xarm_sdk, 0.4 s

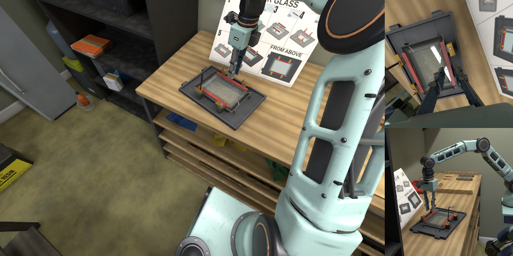R 533 293 968, 0 -1 -100, 97 -23 0, 27. Base. Head 30 58. Camera -21 170 1392, 46 27 -85, 51 -86 0
arm.set_servo_cartesian([533.0, 293.3, 968.3, 179.9, 0.3, 76.9])
arm.set_gripper_position(165)
base.move(0.0, 0.0, 0.0)
head.move(30.4, 58.1)

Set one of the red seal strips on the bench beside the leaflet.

arm.set_servo_cartesian([533.4, 294.7, 951.3, 180.0, 0.5, 77.0])
arm.set_gripper_position(167)
base.move(0.0, -0.1, 0.0)
